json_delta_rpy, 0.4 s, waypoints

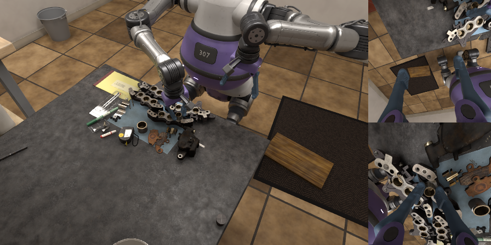R 524 90 53, -10 7 -99, 83 -54 -12, 22. L 422 265 199, 0 0 -100, 0 -100 0, 100. Camera 1040 436 740, -55 -34 -76, -54 84 2

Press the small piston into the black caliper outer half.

{"right": {"position": {"x": -1.3, "y": 0.8, "z": -5.2}, "rotation": {"roll": -3.7, "pitch": -5.4, "yaw": 0.2}, "grip": 0.14}, "left": {"position": {"x": 0.5, "y": 0.0, "z": -0.2}}}
